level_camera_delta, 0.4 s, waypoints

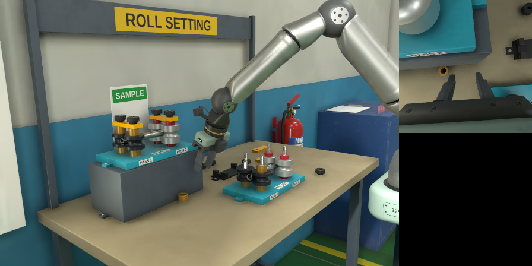R 1 322 1059, -29 92 27, 68 0 74, 41. Base. Camera 1272, -1 20 98, 100 3 0

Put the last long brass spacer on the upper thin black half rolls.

R443542467501500502500 B500500500
